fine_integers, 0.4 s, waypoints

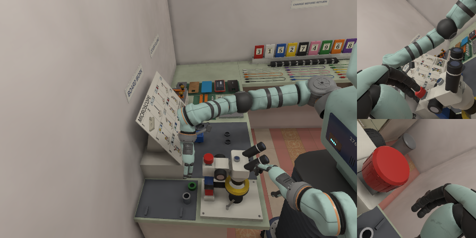R 639 -33 1023, 16 -12 -98, 13 99 -10, 47, tips 13 10 105, 18 69 106, 4 69 106. L 420 134 1124, 20 -43 -88, -36 81 -47, 54, tips 12 -6 105, 17 -73 105, 3 -73 105. Base. Camera 623 505 1681, 3 -79 -62, -99 5 -12
63935,-3340,102293,1870,29585,-1703,4705,1313,960,10451,1801,6903,10554,351,6948,10565,41973,13416,112446,-6146,28845,-7175,5412,1239,-583,10455,1738,-7250,10509,331,-7259,10498,0,0,0

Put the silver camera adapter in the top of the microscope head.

66226,-3481,85961,6423,30748,15,4774,1323,847,10450,1797,6985,10551,356,6989,10558,41983,13422,112433,-6146,28846,-7180,5418,1263,-551,10451,1734,-7268,10509,336,-7243,10499,1,-6,-2
